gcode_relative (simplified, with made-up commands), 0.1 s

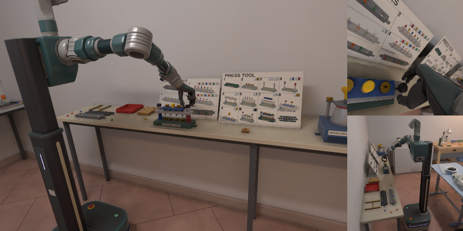R 409 -539 129, -5 -10 -99, 88 -47 0, 39, tips 15 20 125, 24 74 125, 6 73 125, -10 41 66, -22 39 60. Base. Camera -671 -995 457, 85 43 -31, 43 -90 -8

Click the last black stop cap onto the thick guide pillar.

G91 G1 X-0.5 Y-0.2 Z0.5 A1.3 B-0.5 C0.2 S39.0
